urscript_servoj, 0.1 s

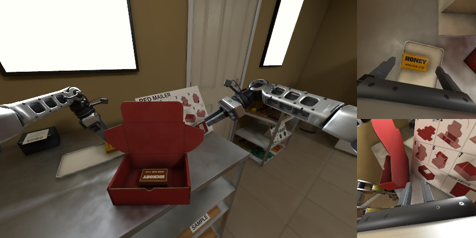R joints 95 40 -86 64 -39 77 -69, 554 -133 1046, -2 82 -58, 100 1 -1, 25. L joints 97 35 -100 35 -63 80 -61, 630 332 947, 19 -32 -93, -86 -52 0, 105. Torso joints 352. Base. Camera 131 -3 1258, 90 -2 -43, -3 -100 0
servoj([1.6547, 0.7017, -1.5036, 1.1123, -0.6801, 1.3398, -1.2086]) # right
rq_move(197) # right
servoj([1.6880, 0.6146, -1.7405, 0.6193, -1.1031, 1.3976, -1.0567]) # left
rq_move(11) # left
set_torso([0.352])
set_base([0.000, 0.000, 0.0000])

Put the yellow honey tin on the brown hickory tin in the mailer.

servoj([1.6548, 0.7035, -1.5033, 1.1147, -0.6801, 1.3393, -1.2083]) # right
servoj([1.6297, 0.6311, -1.7385, 0.6604, -1.1094, 1.3281, -1.0452]) # left
set_base([0.000, 0.000, 0.0001])
